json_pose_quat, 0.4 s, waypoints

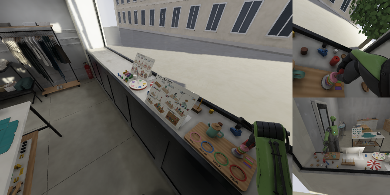R 553 -415 145, 0 0 -100, 56 -83 1, 8, tips 15 34 124, 24 55 125, 6 59 125, -10 43 56. Base. Camera 130 29 672, 73 26 -63, 34 -94 0
{"arm": {"position": [0.553, -0.415, 0.145], "rotation": [0.003, 0.955, 0.295, 0.000], "gripper": 0.008, "thumb": [0.015, 0.034, 0.124], "index": [0.024, 0.055, 0.125], "middle": [0.006, 0.059, 0.125], "ring": [-0.010, 0.043, 0.056]}, "base": [0.000, 0.000, 0.000]}

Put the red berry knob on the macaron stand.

{"arm": {"position": [0.555, -0.414, 0.129], "rotation": [0.004, 0.955, 0.295, -0.002], "gripper": 0.000, "thumb": [0.016, 0.046, 0.121], "index": [0.023, 0.050, 0.123], "middle": [0.006, 0.054, 0.123], "ring": [-0.010, 0.042, 0.056]}, "base": [0.000, 0.000, -0.001]}
